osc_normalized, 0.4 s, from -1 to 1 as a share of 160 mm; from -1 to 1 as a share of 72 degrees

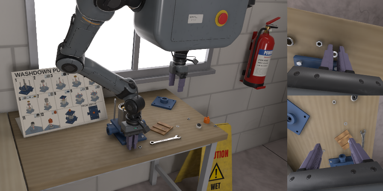R 363 -274 988, 0 0 -100, -100 -1 0, 68. L 224 33 795, 0 0 -100, 0 100 0, 15. Base. Camera -747 577 1570, 78 -47 -42, -48 -87 9

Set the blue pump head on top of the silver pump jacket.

[0.000, 0.000, 0.000, 0.000, 0.000, 0.000, -0.45, -0.006, 0.003, -0.006, 0.000, 0.000, 0.000, 0.41, 0.000, 0.000, 0.000]
